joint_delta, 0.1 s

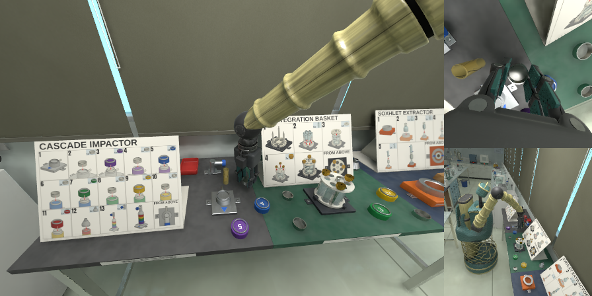R joints 156 8 34 120 -37 -46 89, 593 -24 74, 10 -7 -99, -55 -83 0, 37. Torso joints 399. Base. Camera 140 12 471, 85 12 -51, 14 -99 0

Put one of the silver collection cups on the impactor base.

R507515529521483499443494 B500500500
